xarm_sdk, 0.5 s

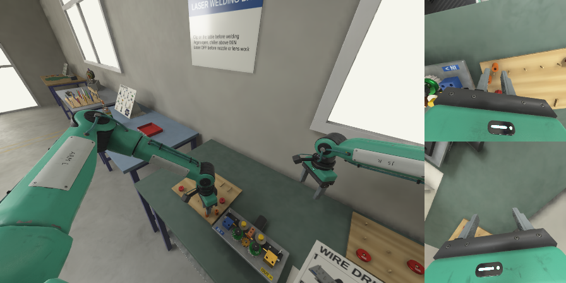R 647 -247 191, 0 -1 -100, 93 37 0, 78. L 526 154 67, -1 0 -100, 73 68 -1, 26. Base. Camera 143 23 687, 81 22 -55, 26 -96 0
right.set_servo_cartesian([647.4, -247.2, 190.8, -180.0, 0.3, 111.4])
right.set_gripper_position(604)
left.set_servo_cartesian([525.8, 154.0, 66.7, -179.3, -0.3, 132.8])
left.set_gripper_position(205)
base.move(0.0, 0.0, 0.0)

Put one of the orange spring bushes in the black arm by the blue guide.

right.set_servo_cartesian([647.2, -247.1, 190.8, -180.0, 0.3, 111.4])
left.set_servo_cartesian([525.4, 154.2, 60.5, -179.4, -0.2, 132.8])
base.move(0.0, 0.2, 0.0)
